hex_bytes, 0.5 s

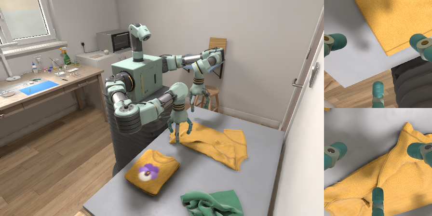R 75 609 787, 4 100 -2, 23 1 97, 84, tips 0 -52 147, 43 25 147, -42 24 147. L 197 571 1006, 0 100 0, -57 0 -82, 88, tips 0 52 146, 45 -26 147, -45 -26 146. Base. Camera 1483, -1 50 87, 100 2 0

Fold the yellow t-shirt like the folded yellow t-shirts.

A818F69167CC8694CEA6B8008B68017677AF80189E7A98018008008008008008005FA800800800800800800800800800800800800
